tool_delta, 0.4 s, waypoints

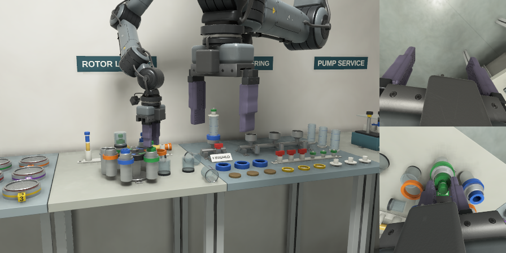R -128 254 1123, -2 100 0, -54 -1 -84, 29. L 52 93 576, 0 100 0, -72 0 69, 94. Base. Camera 394, 0 18 98, 100 0 0

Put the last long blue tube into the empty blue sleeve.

R500500488501501500500 L500500500 B500500500
